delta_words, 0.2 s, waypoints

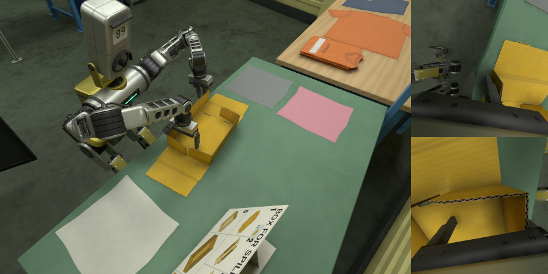R -73 789 655, 2 100 -1, -87 2 50, 108. L -3 774 942, 9 99 -6, 86 -11 -50, 22. Base. Camera 1622, 1 76 65, 100 -2 0

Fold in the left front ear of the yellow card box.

R down 12 tipaway 1 tipleft 2 close 3 L right 19 down 1 near 3 tipaway 0 open 3 B500500500
